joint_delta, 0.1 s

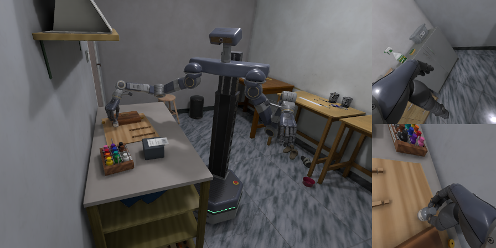R joints 85 68 -59 58 79 -75 -44, 438 -626 85, 0 0 -100, 100 9 0, 13, tips 16 31 124, 24 58 125, 6 60 125, -10 40 61, -21 40 55. L joints 99 37 -42 129 56 -99 -4, 341 418 172, 20 4 -98, -96 -17 -20, 96, tips 15 12 123, 21 -106 124, 4 -106 125, -13 -107 122, -28 -104 102. Torso joints 518. Base. Camera 1359 373 680, -81 -39 -44, -45 89 3

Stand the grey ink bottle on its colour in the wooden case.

R484512483539498506562487t501513496i499494498m500492497r500500498l500500498 L500498499500499501499500
